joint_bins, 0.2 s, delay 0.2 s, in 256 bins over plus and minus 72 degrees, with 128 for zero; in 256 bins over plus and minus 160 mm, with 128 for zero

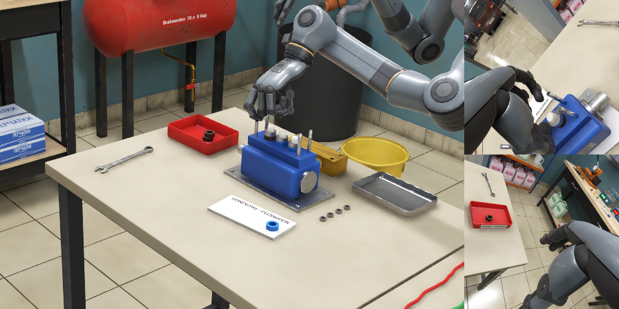R joints 9 10 -18 135 -2 -106 22, 480 -175 263, 0 0 -100, 100 0 0, 96, tips 17 -13 122, 29 106 123, 6 107 125, -18 107 121. L joints 27 35 -44 107 6 -103 80, 557 197 146, -8 11 -99, -81 -59 0, 19, tips 17 -22 108, 26 -71 109, 6 -44 75, -13 -40 67. Torso joints 738. Base. Camera 634 1745 787, 0 -90 -43, -100 -3 5

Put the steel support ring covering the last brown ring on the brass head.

128 128 128 128 128 128 128 255 128 128 128 128 128 128 128 128 128 128 128 128 128 128 128 128 128 128 128 50 128 128 128 128 128 128 128 128 128 128 128 128 128 128 128 128
